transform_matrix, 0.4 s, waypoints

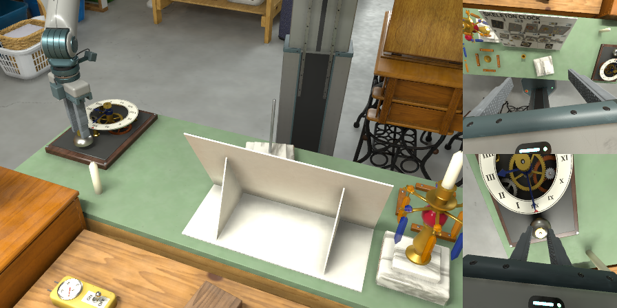R 441 -649 78, -1 1 -100, 55 84 0, 34. L 513 -99 534, 0 0 -100, 0 -100 0, 128. Base. Camera 1381 -69 788, -78 -12 -61, -17 99 1
right matrix: -0.837 0.547 -0.006 0.441 0.547 0.837 0.005 -0.649 0.008 0.001 -1.000 0.078; gripper: 0.034
left matrix: 1.000 0.000 -0.002 0.513 0.000 -1.000 0.002 -0.099 -0.002 -0.002 -1.000 0.534; gripper: 0.128
base: 0.000 0.000 0.000

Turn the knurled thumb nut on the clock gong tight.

right matrix: -0.828 0.561 -0.005 0.441 0.561 0.828 0.008 -0.650 0.009 0.004 -1.000 0.078; gripper: 0.018
left matrix: 1.000 0.000 -0.001 0.513 0.000 -1.000 0.001 -0.098 -0.001 -0.001 -1.000 0.534
